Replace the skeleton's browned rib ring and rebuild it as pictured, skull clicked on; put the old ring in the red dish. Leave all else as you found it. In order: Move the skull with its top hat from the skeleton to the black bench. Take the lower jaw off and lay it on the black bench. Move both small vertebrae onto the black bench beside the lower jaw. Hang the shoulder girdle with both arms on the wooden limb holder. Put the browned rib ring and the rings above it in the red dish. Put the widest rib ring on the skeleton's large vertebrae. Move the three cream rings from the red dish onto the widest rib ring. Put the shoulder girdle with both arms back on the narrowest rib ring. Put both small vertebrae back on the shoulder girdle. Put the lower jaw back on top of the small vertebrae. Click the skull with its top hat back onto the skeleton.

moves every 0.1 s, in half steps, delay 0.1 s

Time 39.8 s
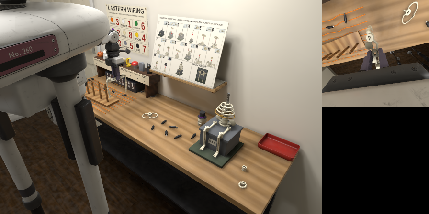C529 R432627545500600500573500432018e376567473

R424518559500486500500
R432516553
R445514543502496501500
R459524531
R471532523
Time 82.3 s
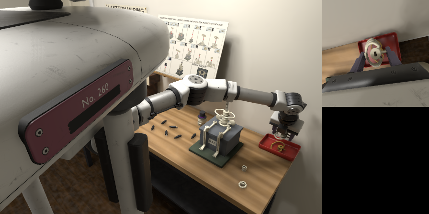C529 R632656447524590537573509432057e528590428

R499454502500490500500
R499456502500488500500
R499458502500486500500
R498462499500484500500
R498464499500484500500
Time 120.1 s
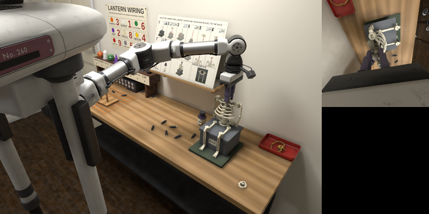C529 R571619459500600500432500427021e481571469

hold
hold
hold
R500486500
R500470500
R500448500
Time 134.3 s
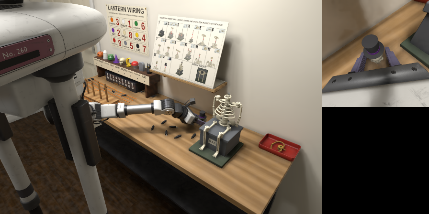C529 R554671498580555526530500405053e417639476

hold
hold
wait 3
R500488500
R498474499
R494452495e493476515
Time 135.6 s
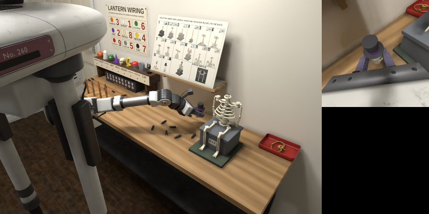C529 R549654493579555527532500405038e412634479

R453424444500486500500e487496500
R460424442500484500500e503492505
R469424436500484500500e524486512
R480422432500482500500e546480519
R494424428500482500500e575472525
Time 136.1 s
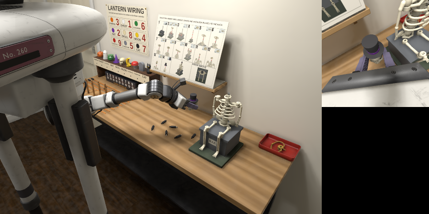C529 R538634478576554536543500410038e411632480

R508428427500482500500
R519432425500482500500e619450522
R529434423500482500500e626410525
R536434424500484500500e622374524
R541434427500484500500e618352510
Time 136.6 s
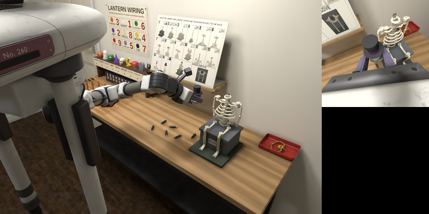C529 R540615458569554548557500418038e437619486

R550436438500484500500e611346490
R562438455500484500500
R577450490499484502500e565368470
R582464525497486500500e533368472
R577476552500490497500e512418482
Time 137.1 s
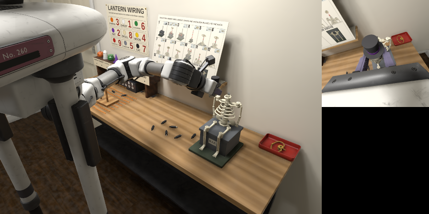C529 R555600446560555558569501428038e464583482

R566494561498494499500
R553508558
R538516546
R521520528
R509524515
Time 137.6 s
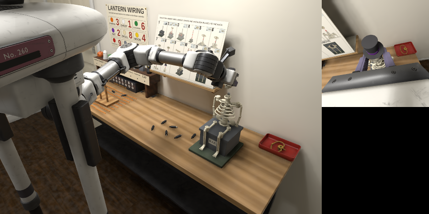C529 R571598459557555561573500432038e467573480

R502518504
hold
hold
hold
hold
R499504502
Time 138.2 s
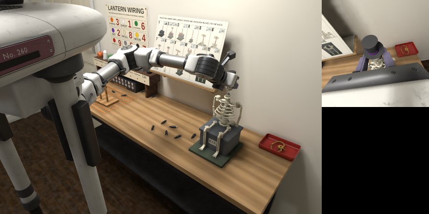C529 R572601460557555561573500432038e466575480

R500510500
R500514500
R500514500
R498514499
R498512499
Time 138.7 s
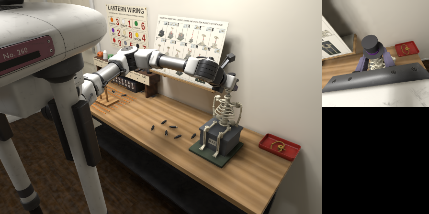C529 R572604460557555561573500432038e466577480

R500510500
R502510501
hold
hold
hold
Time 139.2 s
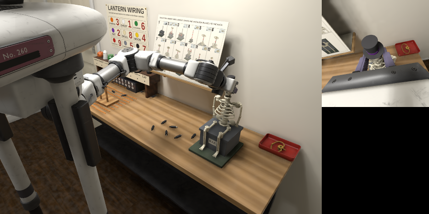C529 R572606460557555561573500432038e466578480

R499504502
R499508502
R500512500
R500514500500498500500
R500518500
R500522500
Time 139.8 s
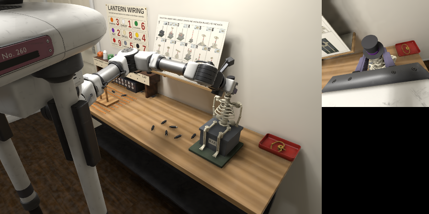C529 R572607460558553562573500432038e467579481

hold
R500522500
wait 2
R500514500
R500508500
R500500500
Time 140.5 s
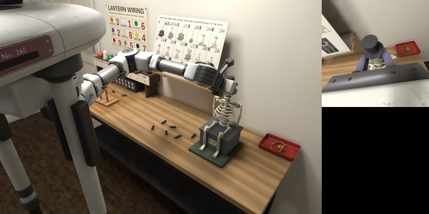C529 R572607460557553562574500432038e467579480

R500494500
hold
hold
R499496502500500497514
R499500502
hold
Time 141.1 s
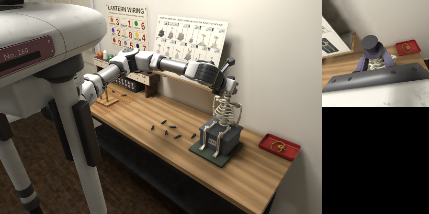C529 R572607460556555562573501432038e467578480

hold
hold
hold
hold
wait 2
R493494492
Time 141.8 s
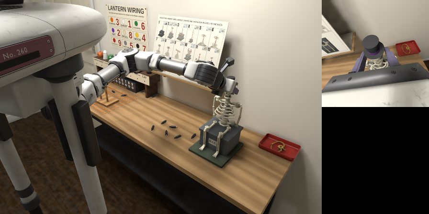C529 R571607460557554562574500432052e466579481

R484484482
R469470465
R455456451500500500540e497462495
R445442440500500500540e494432488
R444432436502500501540e494426485
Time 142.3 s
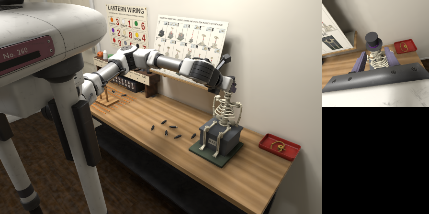C529 R565601454557554561573499432052e466574480

R447434439500500503540e500444484
R453442447499500502540
R466458462500500500537
R478472477500500500500
R490486490
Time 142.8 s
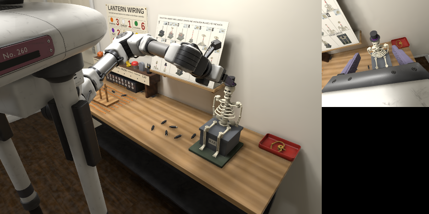C529 R552586440557554562573500432092e465561477

R498496496
hold
hold
hold
hold
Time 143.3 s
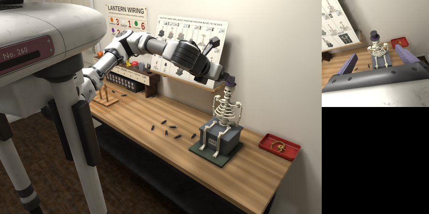C529 R551584438557555561573500432110e466560476

hold
hold
hold
hold
hold
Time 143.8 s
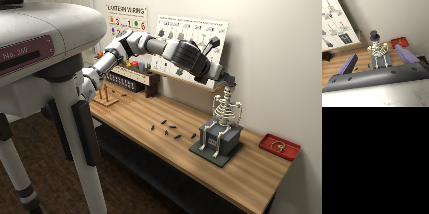C529 R551584438557555561573500432110e466560476

done
